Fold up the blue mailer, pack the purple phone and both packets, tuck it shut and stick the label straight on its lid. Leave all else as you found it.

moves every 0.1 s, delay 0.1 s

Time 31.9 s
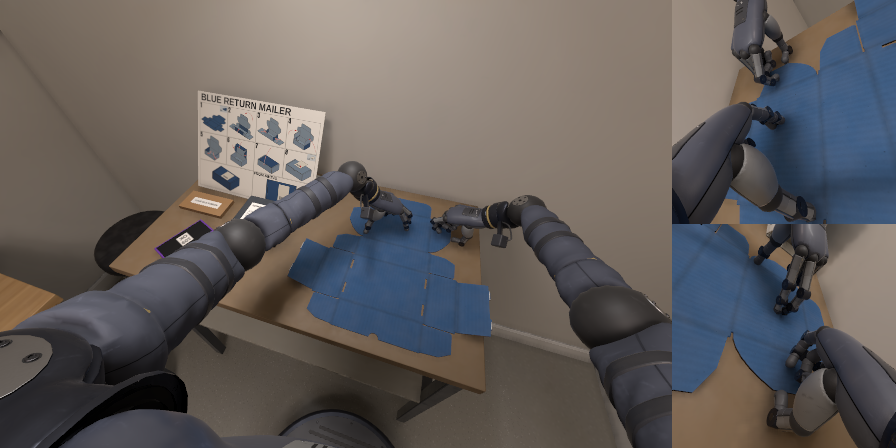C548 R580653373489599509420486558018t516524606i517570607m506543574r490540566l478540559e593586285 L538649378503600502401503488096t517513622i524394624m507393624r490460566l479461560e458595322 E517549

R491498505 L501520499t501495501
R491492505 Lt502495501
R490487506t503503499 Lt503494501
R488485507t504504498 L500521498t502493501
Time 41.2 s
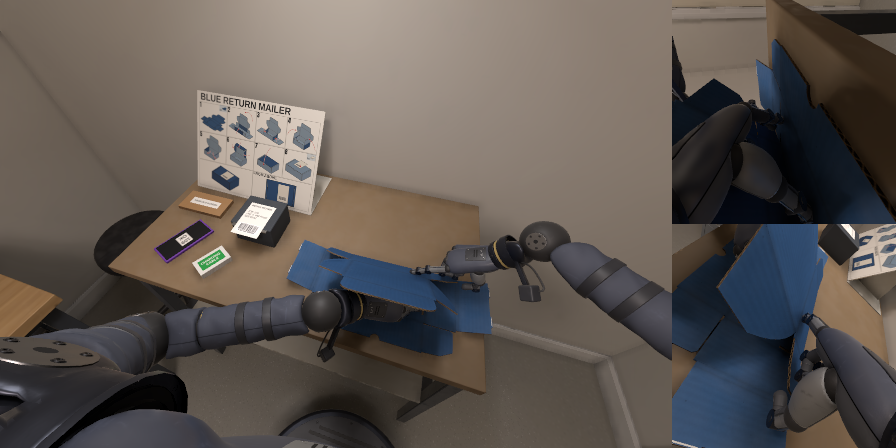C549 R571645328506600498407506536056t517524606i523645595m506543574r490540566l478540559e624584253 L533649324532562572407506536096t514514622i523394624m506393625r490460566l479461560e418618288 E517549

R500504499499498498500i513495505
Ri512494506
Ri512492508 Lt519488502i513500499
R499505499i512491509
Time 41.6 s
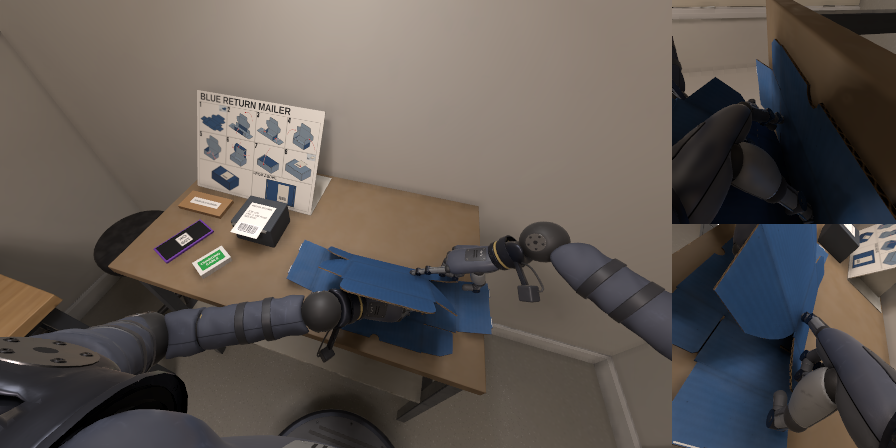C549 R571645328507600498407507537055t517524606i525644595m506543574r490540566l478540559e624584253 L533649324532562572407506536096t515513623i524394624m506393625r490460566l479461560e418618288 E517549

Ri512491509
R500505498i512491509
Lt519487503
Ri512495504 Li512501500
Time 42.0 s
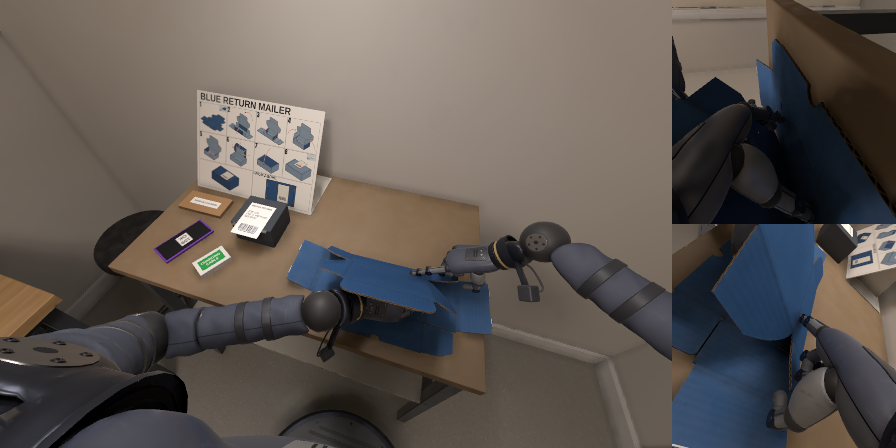C549 R571644328506600498407506537055t517524606i526643598m506543574r490540566l478540559e624584252 L533649324532562572407506536096t515514622i524393624m506393625r490460566l479461560e418618288 E517549

Ri513502496 Lt520487503i512502500
R501505500i513503494
R506497512500497501500i513503493 Lt520486503
R510486528501497504500i512503493 Li512503500
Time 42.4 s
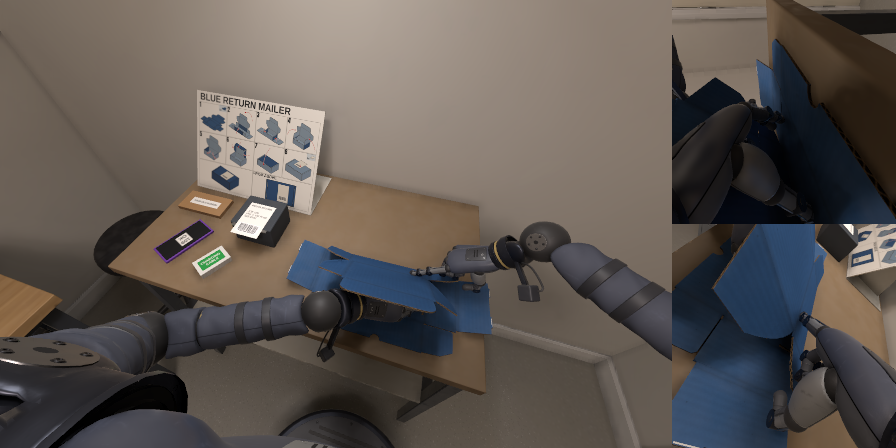C549 R571645329506600498407506537056t517524606i530645595m506543574r490540566l478540559e624584253 L533649324532562572407506536096t515514622i524393624m506393625r490460566l479461560e417618288 E517549

R517484538502499504500i504504493 Li511504501
R522488540502501503500i492506493 Li511506501
R530493529501503501500i487506493e494492515 Lt520485503i511507502
R538497515500505500500i490501499e502491503 Li510509502
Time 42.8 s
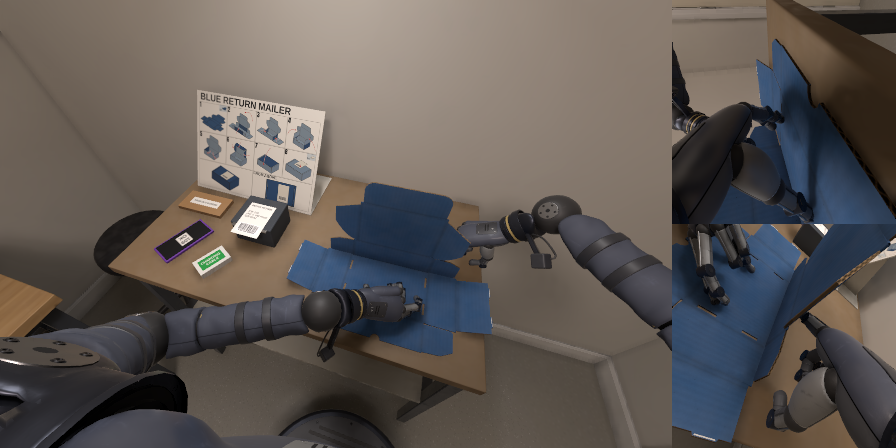C549 R579638343500600500407500538057t517524606i532648590m506543574r490540566l478540559e620583260 L533649324532562572407506536096t515514622i524393623m506393625r490460566l479461560e418618288 E517549

R543498500500505500500i496497505 Li510510503
R544499491500505500500i500493509 Lt519485503i509511503
R544499488500504500500 Lt519484503i509512503
R542499487500504500500 Li509512503
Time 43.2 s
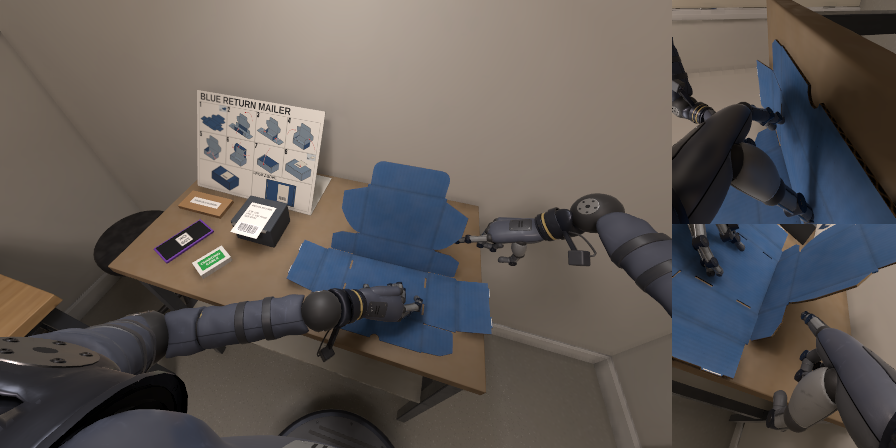C549 R597637342500600500410500545056t517524606i526645595m506543574r490540566l478540559e623580258 L533649324532562572407507536096t515514622i524394624m506393625r490460566l479461560e418618288 E517549

R527499493 Li509513503
R510501499 Lt518482504
Li509513503
Lt517481504i508513503
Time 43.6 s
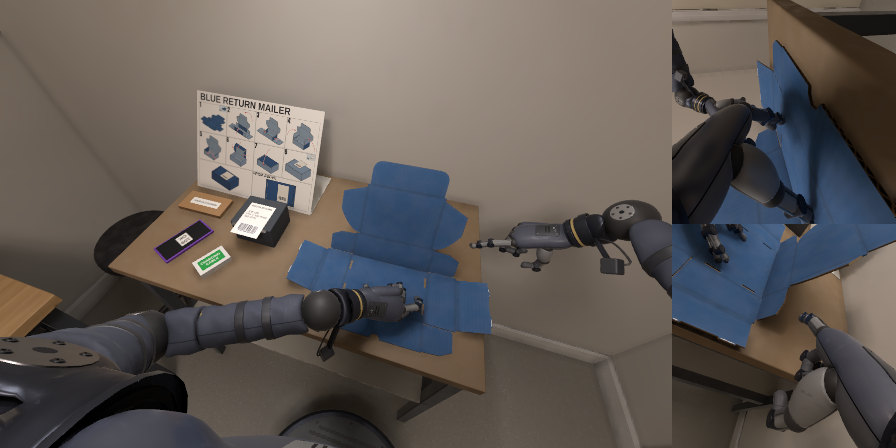C549 R606636339500600500412500547055t517524606i526643597m506543574r490540566l478540559e625579253 L533649324533562572407507537096t515515622i524395625m506393625r490460566l479461560e417618289 E517549

Li508514503
Lt517480504
R501502502 Lt516480505i508515503
R502503504
Lt516480505
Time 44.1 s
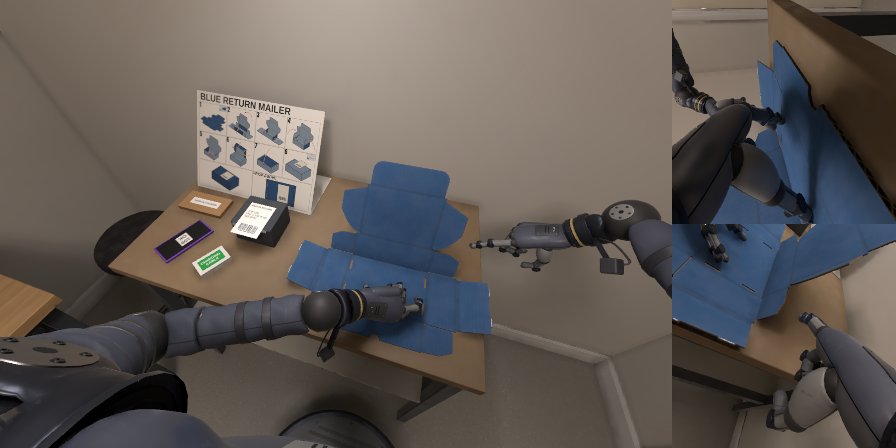C549 R606636339500600500412500547055t517524606i526643597m506543574r490540566l478540559e625579253 L533649324533562571407507537096t514513623i524396625m506393625r490460566l479461560e417618288 E517549

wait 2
Lt517484504i508514503
Lt517485503
hold
Lt518486503
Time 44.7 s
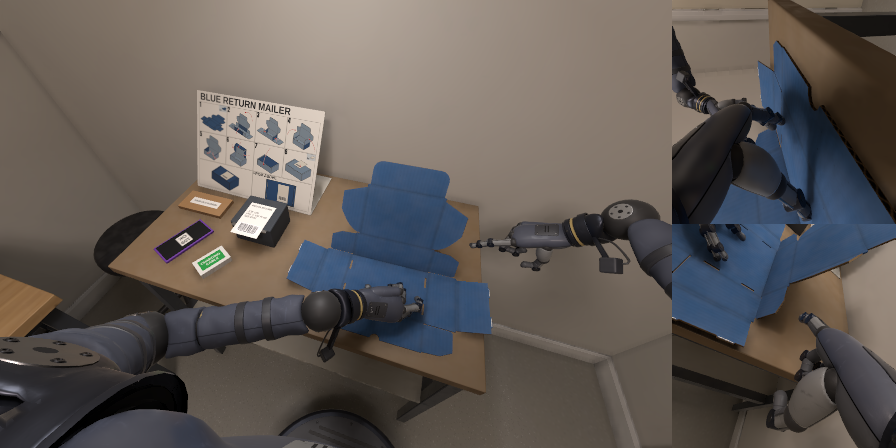C549 R607637340500600500412500547055t517524606i526643597m506543574r490540566l478540559e625579254 L534649323533562571407508537096t514511623i524396625m506393625r490460566l479461560e417618288 E517549

R498498491499502500500i491464524 L497510501
R493490472499505499500i489441519e519490465 L496496501497499503500
R488485457499508498500e524484451 L496488502495498503500
R485483452499509499500i498468489e520483449 L497489503492497503500t512493501i504509502
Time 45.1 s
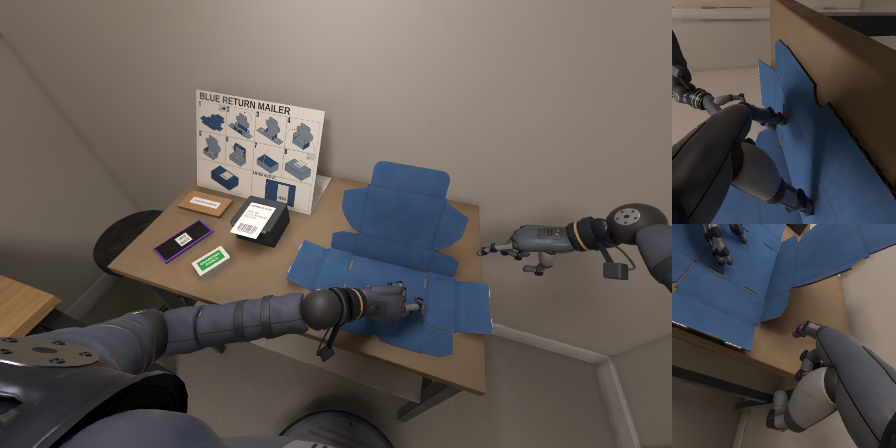C549 R605634333501600499414501550038t517524606i517610618m506543574r490540566l478540559e629577246 L533647323531564571407506536093t520505625i529401626m506393625r490460566l479461560e417617288 E517549

R479486456500511500500i501484490e515482453 L496492505490497503500t506499500i499496500
R471492464501514501500t500497500i502488493 L496496508490497504500t492509499i493487498
R464498472502516502500t500500499i500500501r500500499 L496499508489497504500t486512498i492487497
R462503480503516502500t501510497i501494497m500500497r500500497l501500498 L496500507489498503500t486510497i494491497
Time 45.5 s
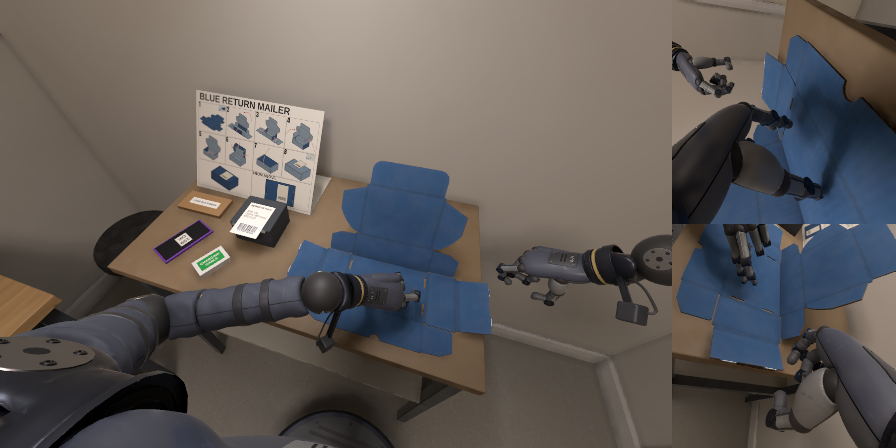C549 R596629314502600500424502565021t517523606i516574608m506543574r490540566l478540559e636570226 L531644325525574563405506531088t529501626i530403627m506393625r490460566l479461560e418614295 E517549

R461506485503517503500t500501500i500497499m501500500r499500500l501500500 L496500507489498503500t492506498
R460506486503517503500t499500500i501493498m501500500r499500500 L497500507489497503500
R460506486503517503500t500506498i502488496m500500498r500500498l500500499 L497500508489497503500
R460506487504517503500t500500501i500498500m499500500r501500500l500499500 L496500507489498503500
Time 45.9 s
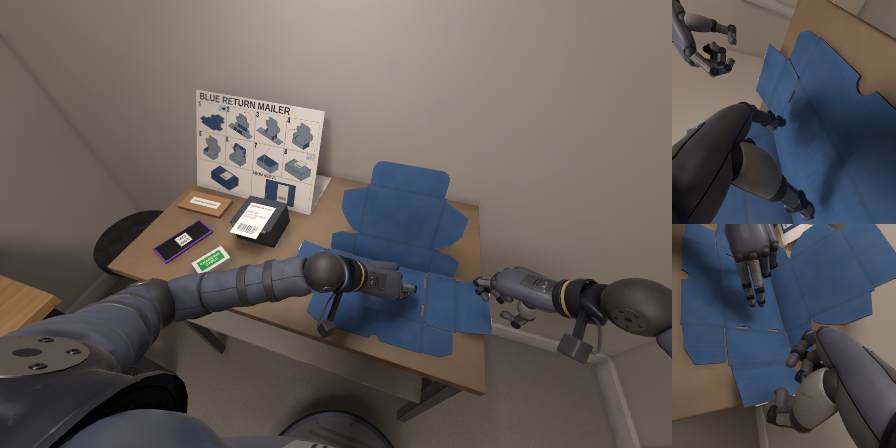C549 R578630306500600504443496582016t517526605i517569607m507543574r490540566l479539559e636570220 L529644327519585550404506526096t516512623i523398626m506393625r490460566l479461560e419610300 E517549

R460507487504517503500t500497501i499504502m499500501r500500501 L496500507489498504500
R459507488504518502500m500500502r500500502 L496500507489497504500
R456508491504517502500l500500501 L497500507489497503500
R453510496503516501500 L496500507490497503500
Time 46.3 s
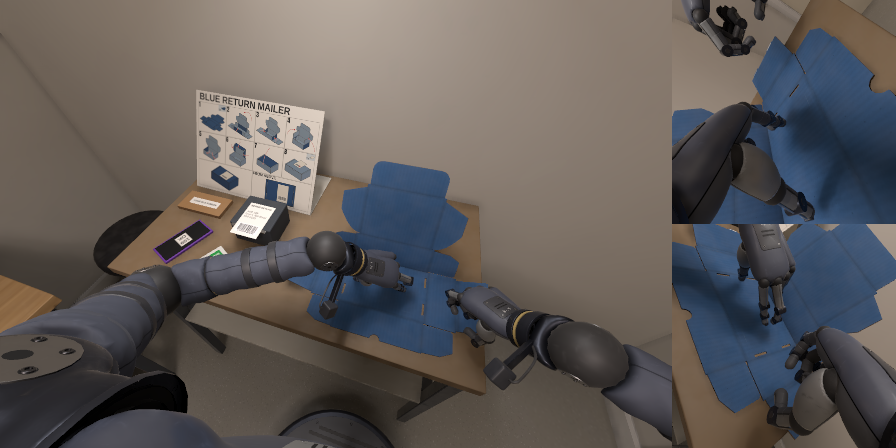C549 R560633300497599510466490594016t517525606i517569607m506543574r490540566l479539559e632582222 L527644330512593535402505521096t515512623i523398626m506393625r490460566l479461560e421607305 E517549

R451512501501515500500i500501500 L496500508490498503500
R449514504501512500500 L496501508489498503500
R449515506500511500500e446547530 L496501508489497504500
R449515506500511499500e443539528 L497500507489497503500
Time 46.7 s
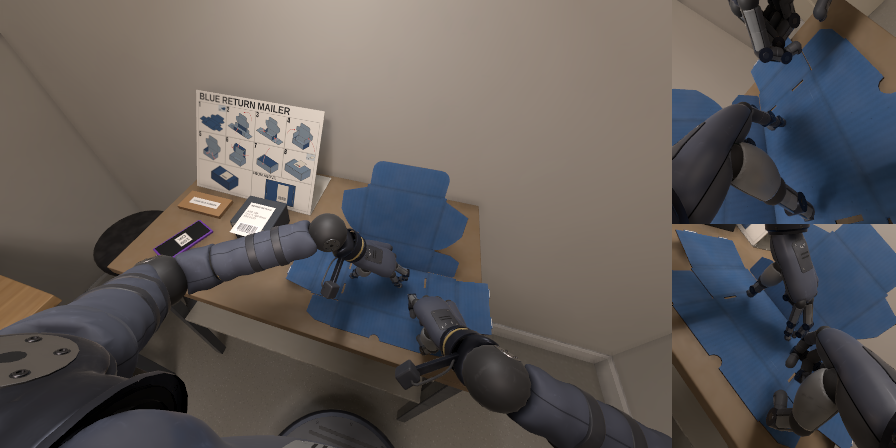C549 R538638300498599514488486598018t517524606i517570608m506543574r490540566l478539560e614607233 L525645333507598520401503517096t515512623i523398626m506393625r490460566l479461560e423605308 E517549

R453519505500509499500e446531520 L497500507489497503500
R458527504500506500500e455524510 L496501507489498503500
R471524503500504500500 L497500505492498503500
R488512501 L499500502
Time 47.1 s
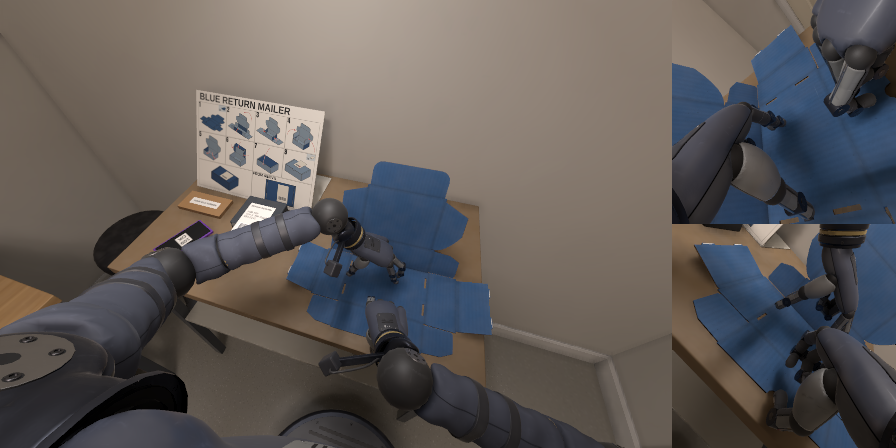C549 R518647303500599514502486599018t517524606i517570608m506543574r490540566l478539560e591621242 L523645335501600503401501512096t515512623i523398626m506393625r490460566l479461560e426603311 E517549

R498502500
hold
hold
hold
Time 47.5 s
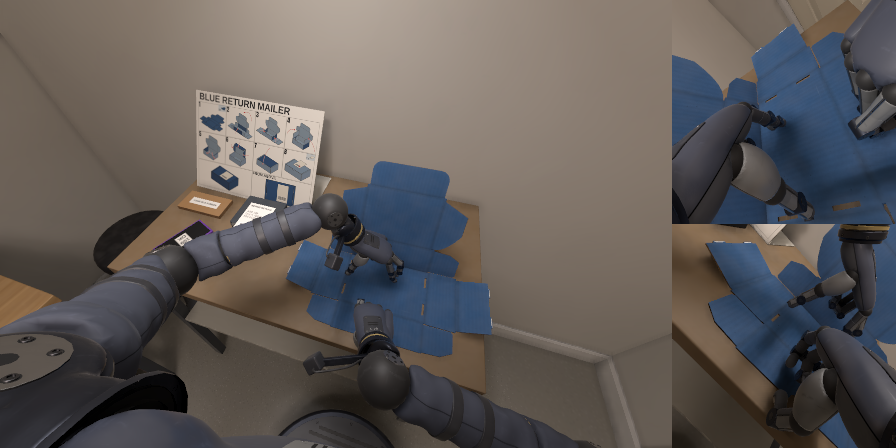C549 R514650303501599513503487599018t517524606i517570608m506543574r490540566l478539560e587623243 L523645336500600500401500511096t515512623i523398626m506393625r490460566l479461560e426602312 E517549

hold
R500499499
hold
hold
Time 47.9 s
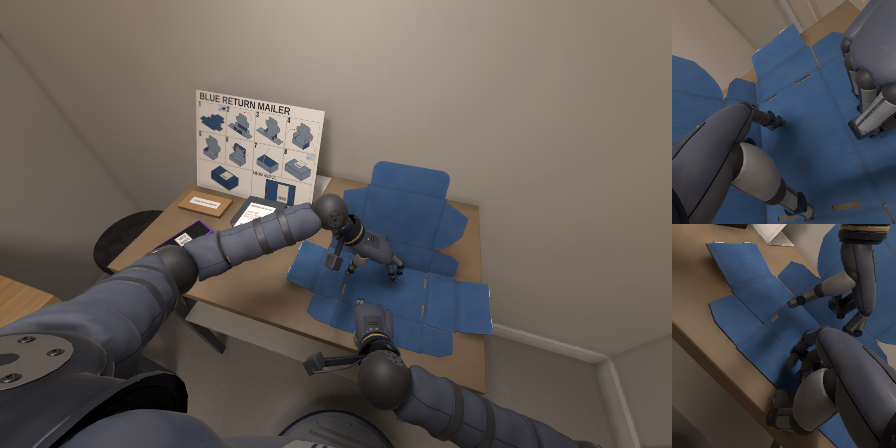C549 R514650303500599513503487599018t517524606i517570608m506543574r490540566l478539560e588623243 L523645336500600500401500511096t515512623i523398626m506393625r490460566l479461560e426602311 E517549

hold
R500505501 L500509501
R500510501 L499518501
R500510501 L499520500
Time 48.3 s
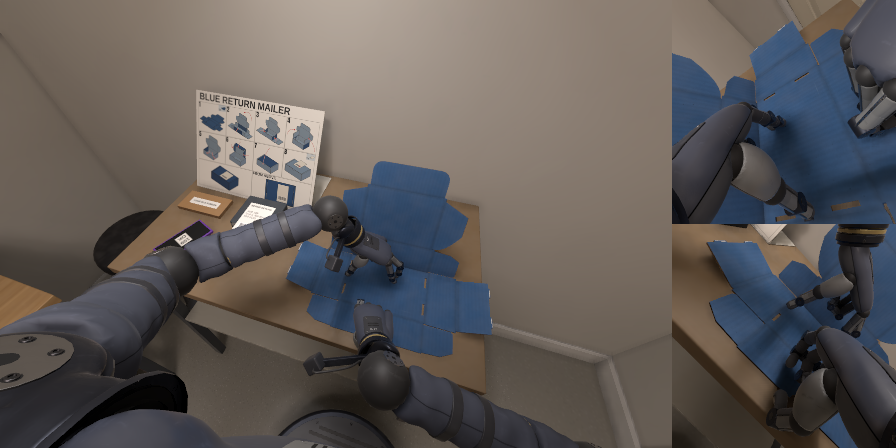C549 R514651303501599513503487599018t517524606i517570608m506543574r490540566l478539560e588623242 L523648336500600500401500511096t515512623i523398626m506393625r490460566l479461560e427603311 E517549

R500508501 L499520499
R501506502500500500500 L498520499i501495498
R502505505t502498502 Li501494498
R503504509 L498519499i501493498
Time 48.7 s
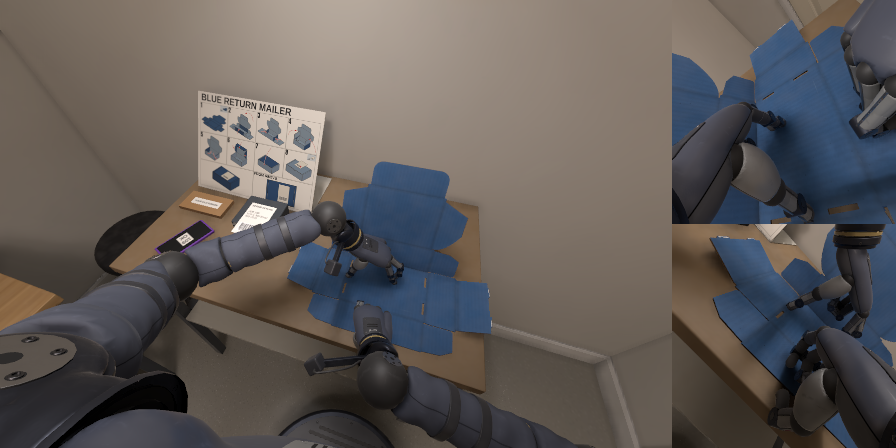C548 R514653304500599514503486599017t516525605i517570608m506543574r490540566l478539560e588623243 L524649337503600502401503511096t515514622i523399626m506395624r490460566l479461560e427605311 E517549

R504504512t502498503 L497519498t501497501i501493497m500498502
R505504513 L496519497m500497502
R505503512t501498503 L496519496t502496501i500501500
R505498512 Lm501497502
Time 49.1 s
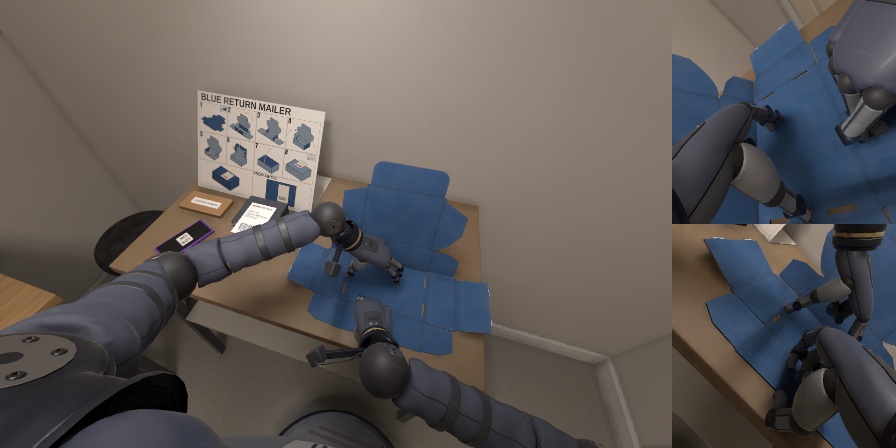C548 R515652307500599513503487599019t518523606i517570608m506543574r490540566l478539560e588623245 L524649337503600502401503511096t513514622i524392623m505395624r490460566l479461560e426605311 E517549

R505493512t499501501e502496508
R504488512e502495509 Lt505496502i500501501m502497503
R505485512t497506497e501496509
R505484513t497508496e501496510 Lt505495502m503496502
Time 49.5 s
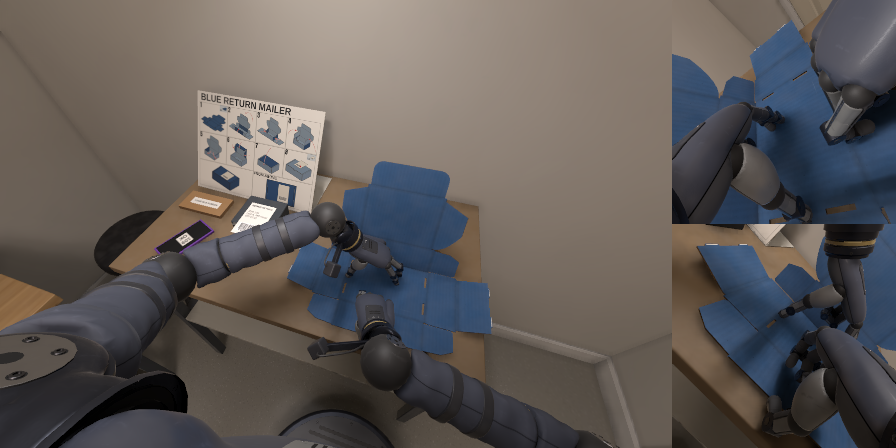C548 R516649309500599513503487599025t520517611i517570608m506543574r490540566l478539560e589622247 L524649337504600502401504510096t513513622i524393624m505394625r490460566l479461560e426605311 E517549

R506485516t496510494 Lt506496501
R507486518t496512494 L499520497497501505500t506496501
R507488518t495514493 Lt507497501
R507493516t496515493 L498520496t508497502m504497501
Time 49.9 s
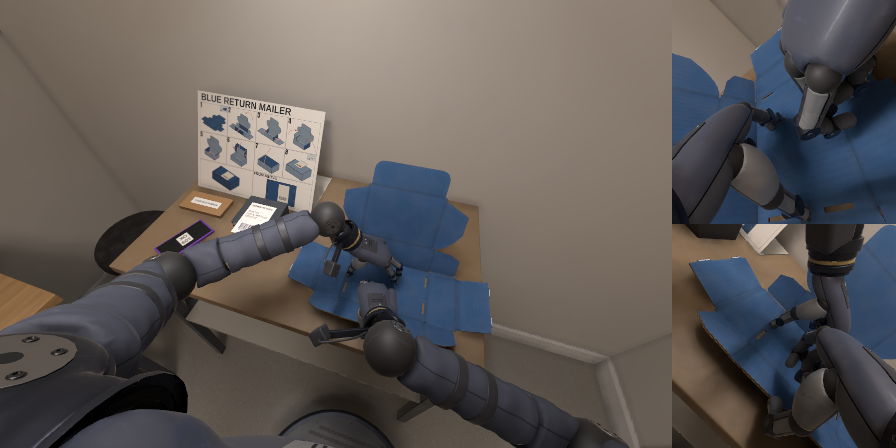C548 R516642312500599513502487599025t519516608i517570608m506543574r490540566l478539560e588620251 L524649337504600502401504510096t512512622i524394624m505393626r490460566l479461560e426605311 E517549

R506500512t496514494 Lt509497502m504498501
Rt498511497 Lt510497501
Lm505498501
Rt499505501 Lt509498500m505498500
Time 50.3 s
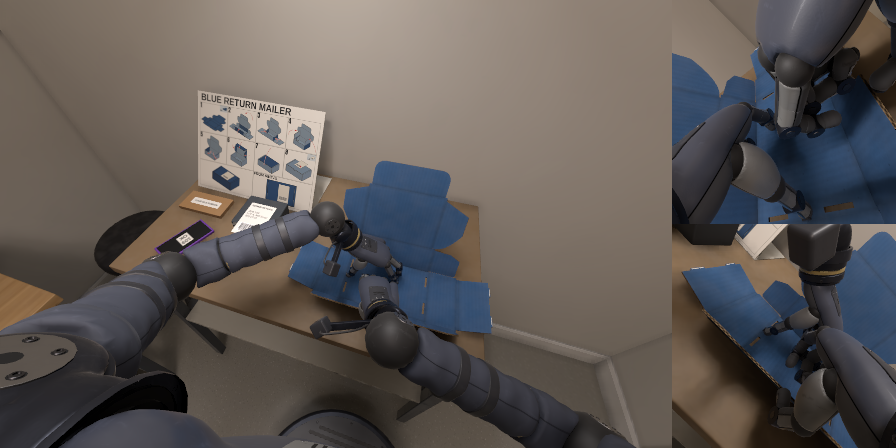C548 R517640314500599514503486599015t515527602i517570608m506543574r490540566l478539560e588620253 L524649337504600502401504510096t514511623i524394624m505393626r490460566l479461560e426605311 E517549

Lt509498501
Rt500502503 Lt509499501m505499500
Rt500501505 Lt510499501
R504507500t501500506 Lt511499501
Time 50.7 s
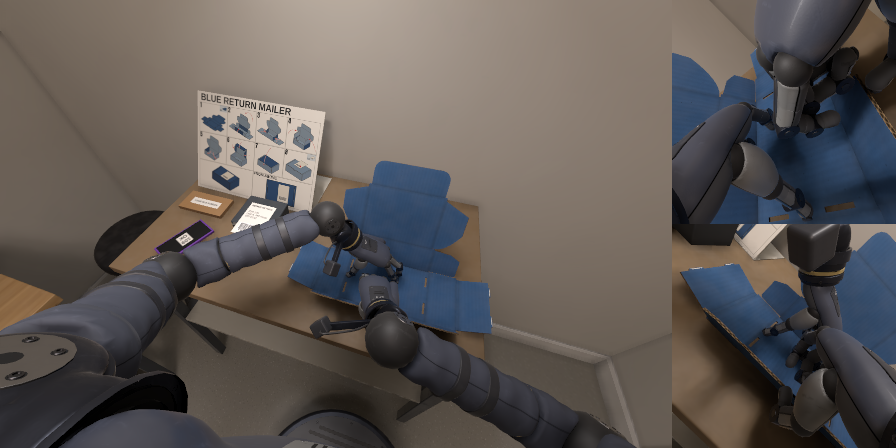C548 R517640314500599514503486599013t515529601i517570608m506543574r490540566l478539560e588620252 L524649337504600502401503510096t514512623i524394624m506393625r490460566l479461560e426605311 E517549

R504512482t501499506
R509516469t500499505
R524515471t499498503e528497470 Lt509498501m504499501
R537513479t500497500e540487470 Lt508498501
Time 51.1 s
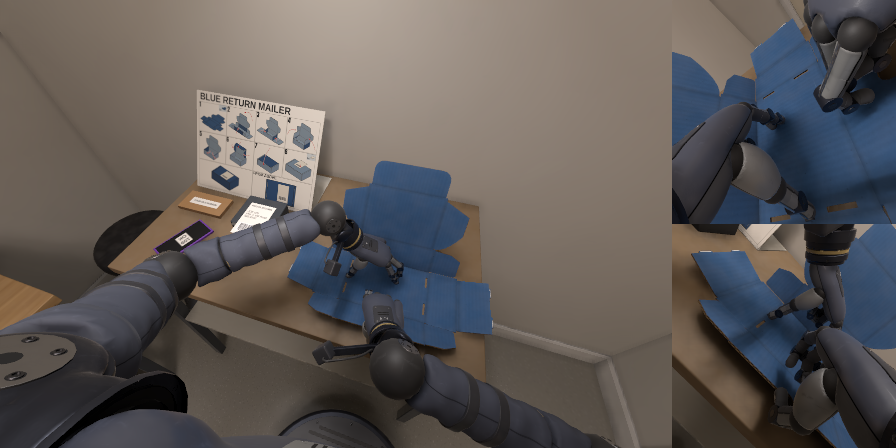C549 R520644303501599514503486599015t516527607i517570608m506543574r490540566l478539560e590621245 L524649337503600502401503511096t517513623i524394624m507393625r490460566l479461560e426604310 E517549

R543513484e543481468 Lt507498501m503499502
R538511488e536481471
R522507494e520489484 Lt507497501
Re506497496 Lm502499502
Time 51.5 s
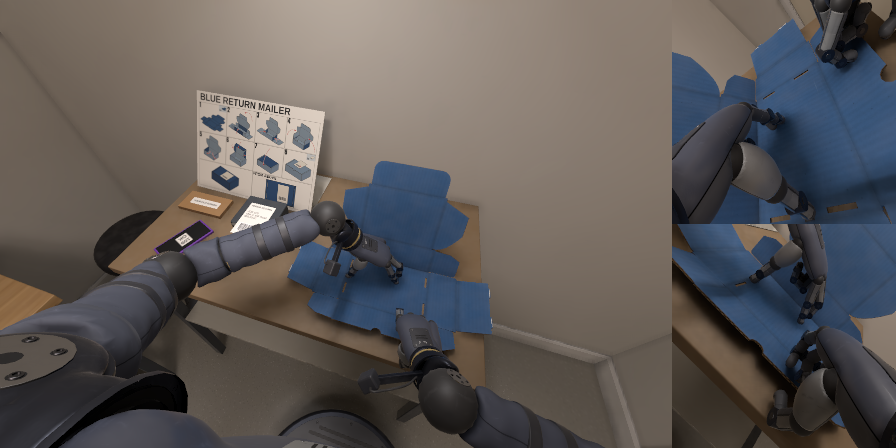C549 R536649297501599514503486599018t516524607i517570608m506543574r490540566l478539560e607614232 L524649337504600502401503510096t516513623i524394624m507394625r490460566l479461560e426604310 E517549

Lt507497501
Lt507497501
Lm502499501
hold
R501501502
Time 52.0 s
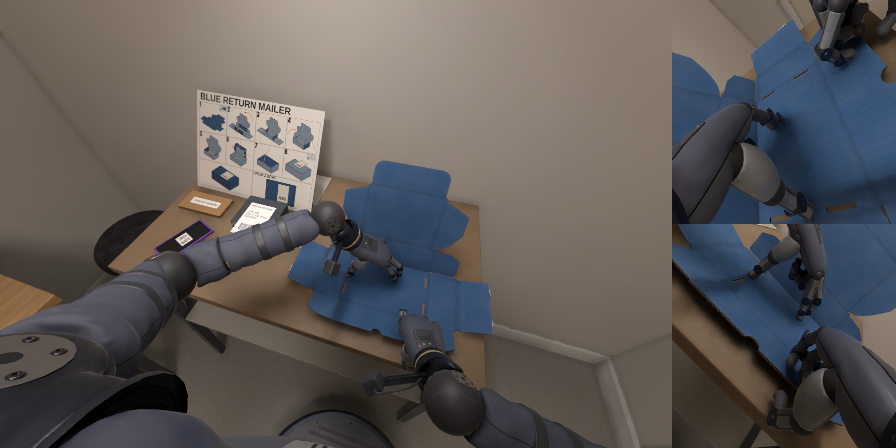C549 R536649297501599514503486599018t516524607i517570608m506543574r490540566l478539560e609613231 L524649337504600502401504511096t516513623i524394624m507393625r490460566l479461560e426604310 E517549

R502501502i500499500 Lt507497501
hold
R501501502 Lt506497501
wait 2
R503504504
R505508508500501500500i500501500 Lt506496501m502500501
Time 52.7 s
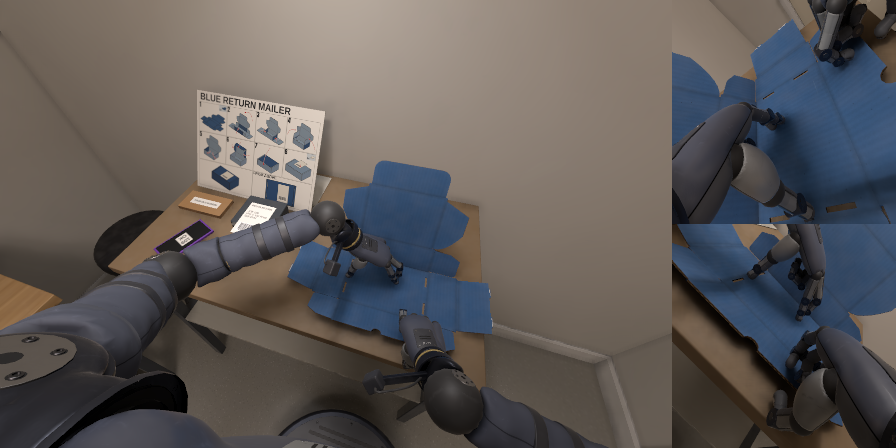C549 R537649297501599514503486599017t516524607i517570607m506543574r490540566l478539560e609613231 L524649337504600502401503511096t515513623i524394624m506393625r490460566l479461560e426604310 E517549

R506504512 Lt505496501
R505494513i500501501
R504485514 Lt504496501
R505479515 Lt504495501
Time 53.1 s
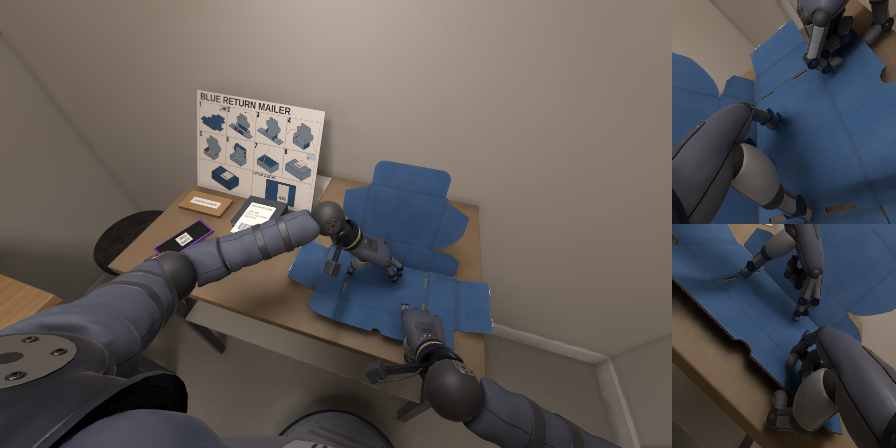C549 R538649301501599514504486599018t516524607i517570608m506543574r490540566l478539560e609613233 L524649337503600502401503511096t515513622i524394624m506393625r490460566l479461560e426604310 E517549

R506479518t501500499 Lm503500502
R507482522e503491518
R508488526
R509495528
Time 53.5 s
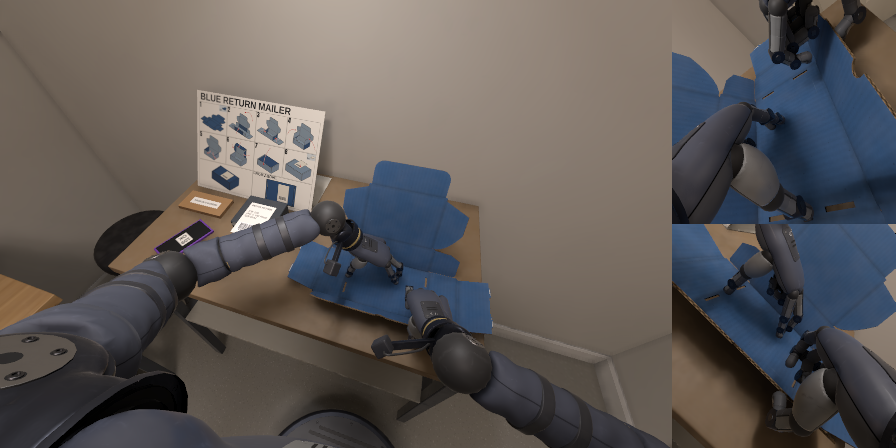C549 R541641308501599514504486599019t517523607i517570608m506543574r490540566l478539560e610610239 L523649337503600502401503510096t515512622i524394624m506392625r490460566l479461560e426604310 E517549

R510501529 Lt504496500
R510506530t499502499 Lm503502502
R510512529
R510515527t499502499 Lt506496501
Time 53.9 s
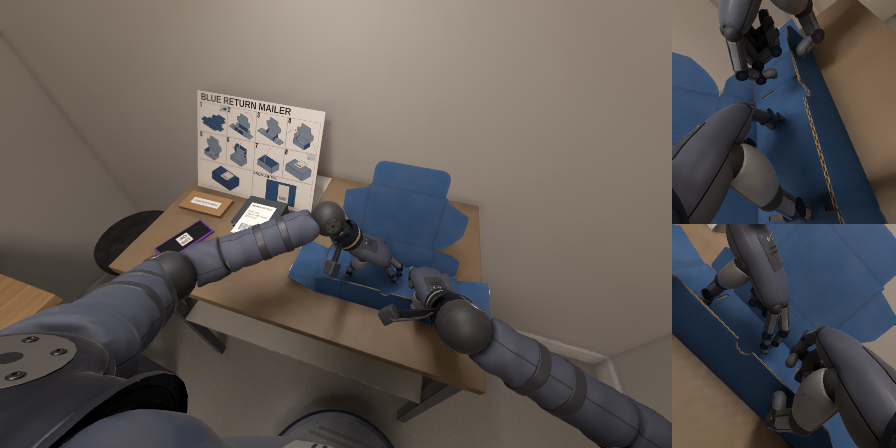C549 R544640320501599514504486599019t518523606i517570608m506543574r490540566l478539560e610608245 L523649337503600502401503510096t514512622i524394624m506392625r490460566l479461560e426604311 E517549

R507512519 Lm503503502
R504507510 Lt504496501
Rt499503500 Lm504503502
R503506507 Lm504504502
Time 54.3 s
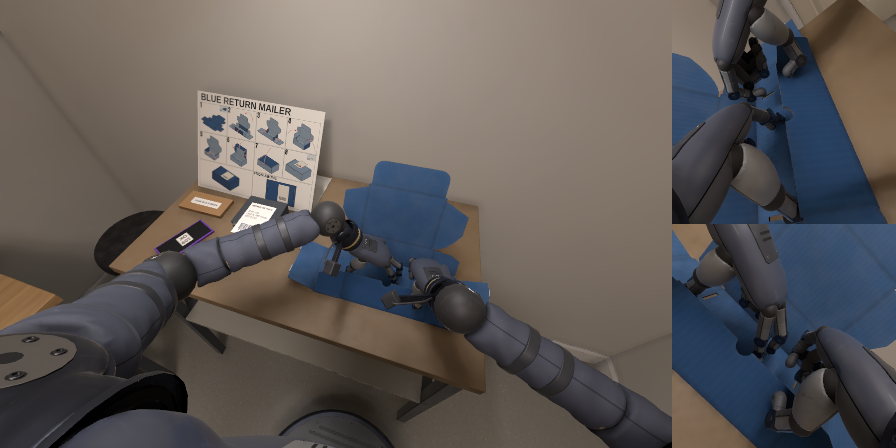C548 R546643327501599514504486599020t518522606i517570608m506543574r490540566l478539560e609608247 L523649338503600502401503510096t514513622i524394624m505392625r490460566l479461560e426604311 E517549

Rt498504500 Lm505504502
R504507507
Rt498505500
Lm505505502
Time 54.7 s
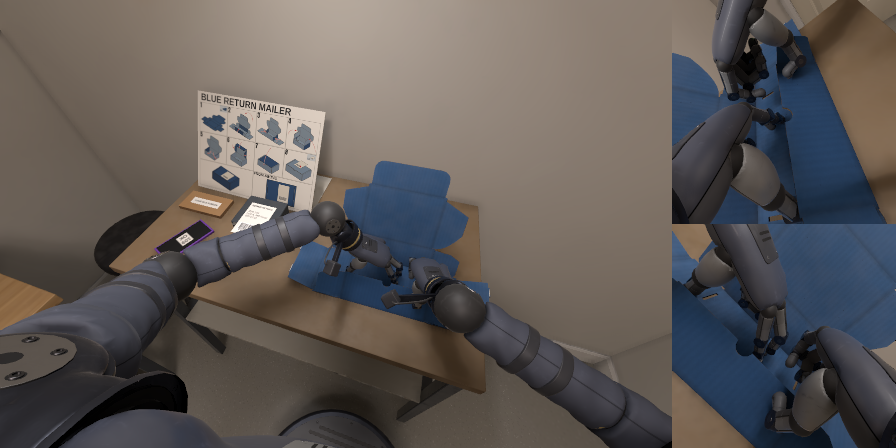C548 R546644327501599514504486599020t517522606i517570608m506543574r490540566l478539560e609608247 L524649337503600502401503510096t514513622i524394624m505392625r490460566l479461560e426605311 E517549

Rt498506500
hold
Rt498507500 Lm506506502
hold
R503505504t498508500 L499518495t503487504i500504501m503508501
R498498488t498508499e504499495 L500509495t502485503i500505501m501507500
R493491470t499509499e506500489 L501499494t501486503i500506501
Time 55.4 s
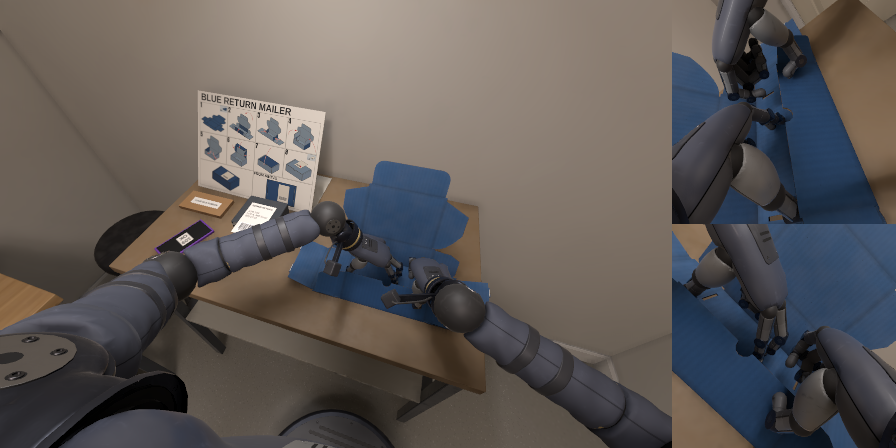C548 R546643327501599514504486599020t517522606i517570608m506543574r490540566l478539560e609608247 L524649337503600502401503510096t514513622i524395625m506393625r490460566l479461560e426604311 E517549

R491490460 L502488495t502489502i500506500m501507501
R493490459500499500500t500501500 L502478497500501501500t501493501i500505500m500507501
R498483472499495500500t501497501 L500471498500501500500t500496500i500504500m500506500
R504478489498490499500t501494501 L497470499i500505500m500505500
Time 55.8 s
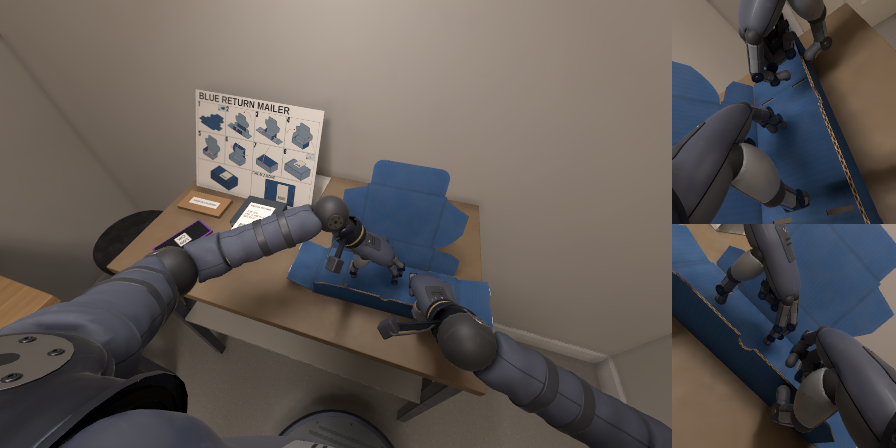C549 R542638311500599514503486599012t516530605i517570608m506543574r490540566l478539560e611608240 L524643334500600500401500511083t515500625i524404625m506400625r490460566l479461560e426602311 E517549

R506484500498486499500 L494470500t500497500i500505500m500505500
R506492503497484499500 L491471499t500496500i500505500m500505500
R505495503497483499500 L484476494501500500500t500496500i500505500m500505500
R505495503498483499500t500499500e517477500 L476483492i500505500m500505500
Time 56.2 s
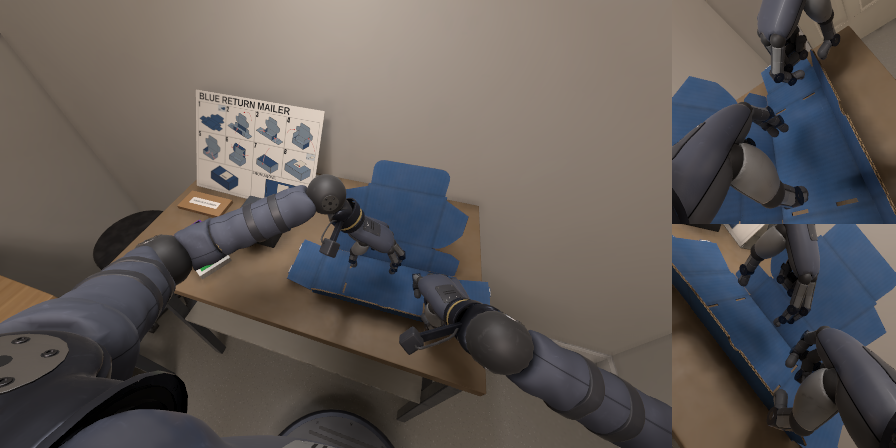C549 R544632308500599511484489598017t517525606i517570608m506543574r490540566l478539560e618601239 L521630333500600500401500512072t515495625i524409625m506407625r490460566l479461560e424598314 E517549

R505495504498483499500 L471491490501500500500t500497500i500505500m500505500
R505496504498483499500 L469497489501501499500t500496500i500505500m500505500
R505496504498483500500 L468499489502501499500i500505500m500505500e465490486
R505496504498484500500 L469498489t500496500i500505500m500505500
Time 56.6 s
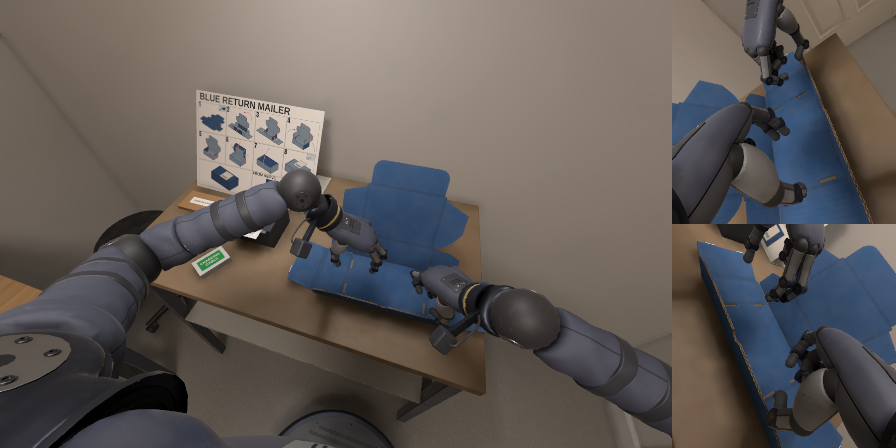C549 R547629310499600508458492591018t517524606i517570608m506543574r490540566l478539560e624592240 L509625330501600503401501512062t515491625i524416625m506413625r490460566l479461560e412595311 E517549

R505495504498484499500 L469499489501500500500t500496500i500505500m500505500
R505495504498483499500 L469500488502500499500t500496500i500505500m500505500
R505496504498483499500 L471504486503500498500t500496500i500505500m500505500
R505496504498484499500 L473508483503500497500t500496500i500505500m500505500
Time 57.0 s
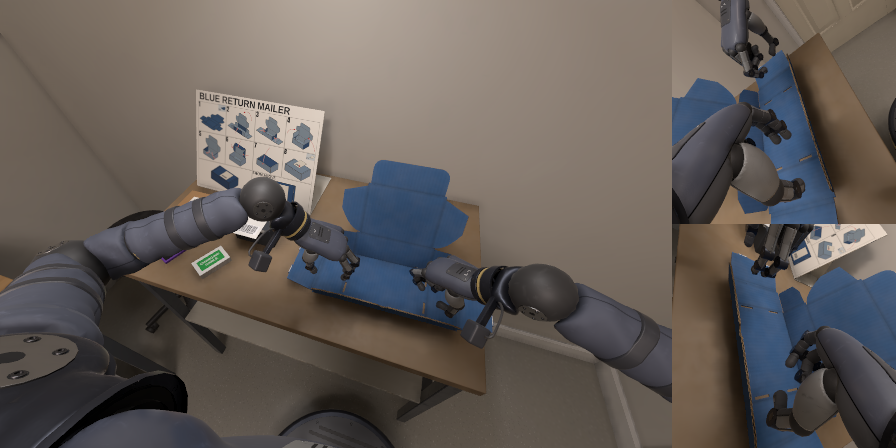C549 R549627312499600505437496577018t517524606i517570608m506543574r490540566l478539560e628584241 L495624325502600506401502512051t515486625i524422625m506420625r490460566l479461560e396589303 E517549

R505496504498484499500 L477514481504500495500t500496500i500505500m500505500
R504496504498483499500 L481518479506501493500t500496500i500505500m500505500
R504496504498483499500 L484521478506501493500t500496500i500505500m500505500
R505495503498484499500 L486520479506501493500t500495500i500505500m500505500
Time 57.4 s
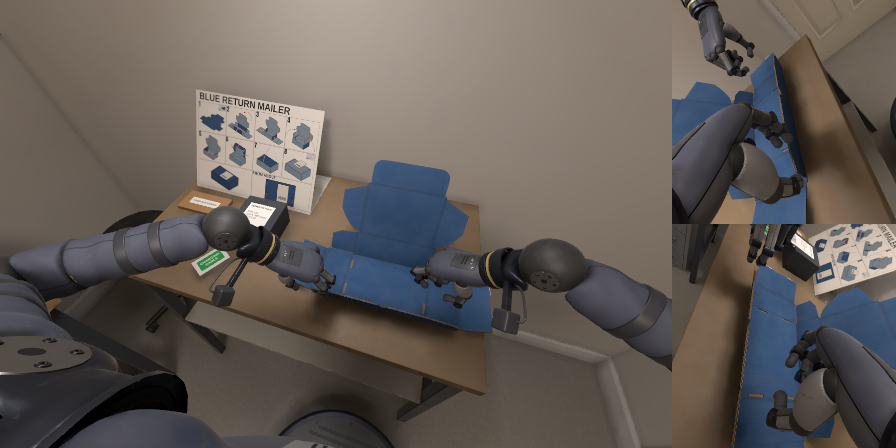C549 R551625313500600501419499559018t517524606i517570608m506543574r490540566l478539560e628580245 L485630317510599513401508513040t515482625i524428625m506426625r490460566l479461560e382581290 E517549

R503497502499490500500 L491512487t500495500i500505500m500505500
L497504496t500495500i500505500m500505500
L501501500500500500500t500495500i500505500m500505500
Lt500495500i500505500m500505500
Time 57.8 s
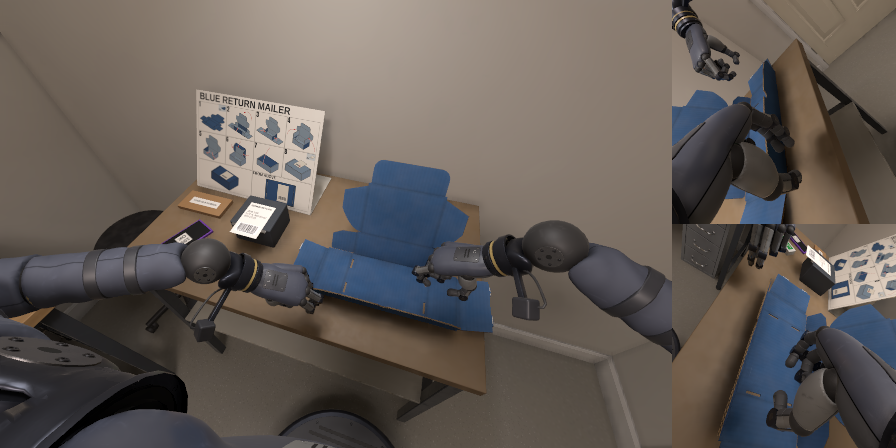C549 R552624314500600500411500546018t517524606i517570608m506543574r490540566l478539560e628579247 L481635311516597519402514515028t515476625i524435626m506432625r490460566l479461560e377575284 E517549

Lt500495500i500506500m500505500
Lt500495500i500506500m500505500
Lt500495500i500506500m500505500
R500500499 L500500500t500495500i500506500m500505500
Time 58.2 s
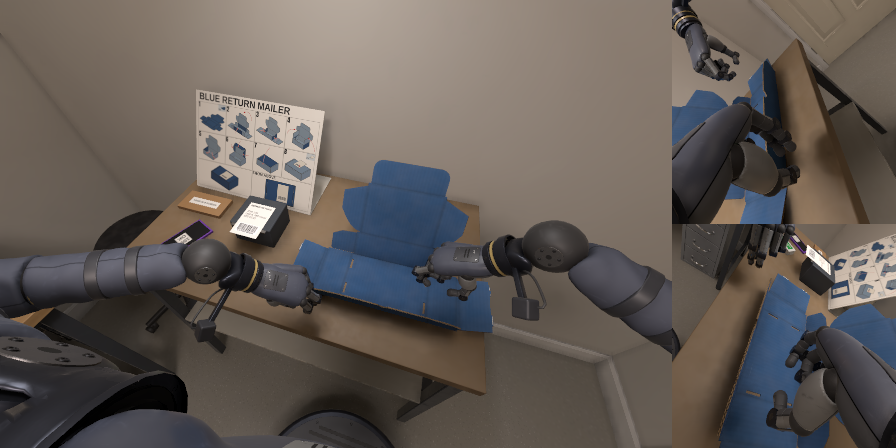C549 R552624314500600500411500546018t517524606i517570608m506543574r490540566l478539560e628579247 L482635311516597519402514515015t515470625i524442626m506439625r490460566l479461560e377575284 E517549

R499499498 Lt500494500i500506500m500505500
Lt500494500m500505500
R500500500 Lt500494500m500505500
Lt500494500m500505500
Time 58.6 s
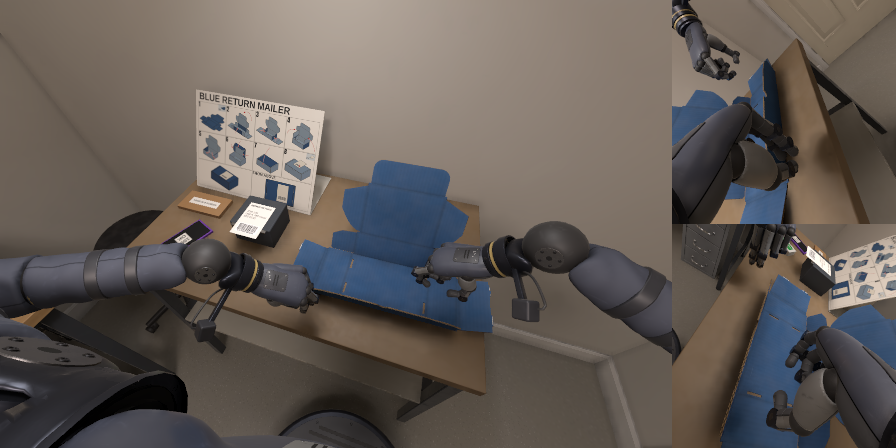C549 R552624314500600500411500546018t517524606i517570608m506543574r490540566l478539560e628579247 L481635311516597519402514515002t515463625i524448626m506445626r490460566l479461560e377575284 E517549

Lt500494498i499503499m500503499
Rt500499501i500501501m500500501 Lt502478490i497511495m499510494r500500498l500500498
Rt501495508i500507509m499501510 Lt504467482i495517491m498515490r500500497l500500497
Rt502483516i501520517m498511532 Lt506462476i494520489m498519488r500500497l501500497
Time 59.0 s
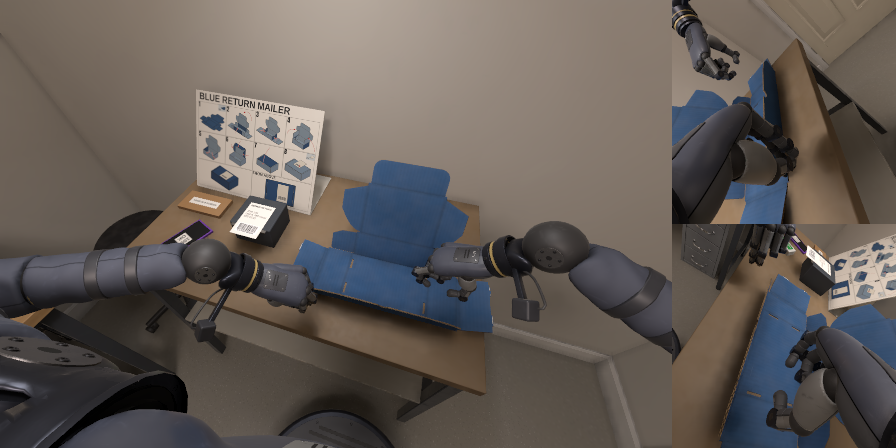C549 R552624314500600500411500546018t517524607i517571608m506543574r490540566l478539560e628579247 L481635311516597519402514515000t515457624i524450625m506450625r490460566l479461559e377575284 E517549

Rt499472516i505529514m499540547 Li494519490m498517489r500500497l501499497
Rt500472508i505523506m500553539 Lt506467478i495518490m497516490r500500497
Rt498481500i505511500m502545517 Lt505468478m497515490r500500497l500500498
Rt498491498i503505499m502528502 Lt505469478r500500497l500500498
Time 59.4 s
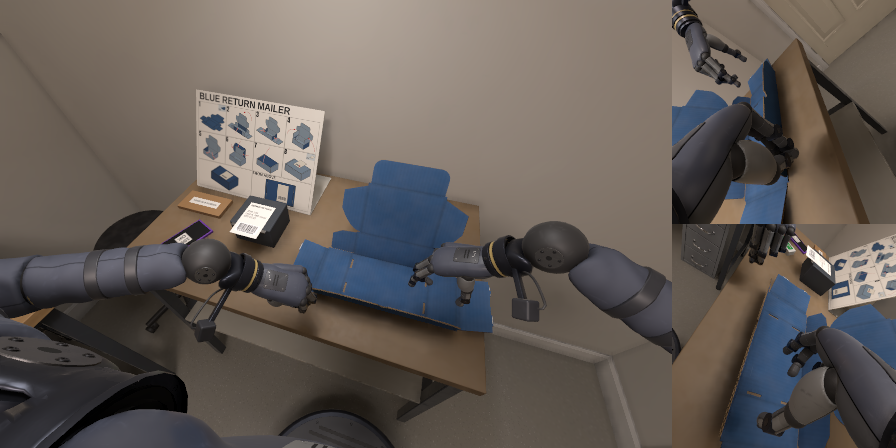C549 R552624314500600500411500546078t517497625i521600625m504578623r490540566l478539560e628579247 L481635311516597519402514515000t515453622i523450625m506452623r490460562l479460555e377575284 E517549

Rm501513499 Li496519490m496514491l500500498
Lt504470478i497519490m495513491r500499497l500499498
Ri500501500 Lt504470478i497518491m495512492l500499498
Lt504472479i498517491m494511492r500499498l500499498
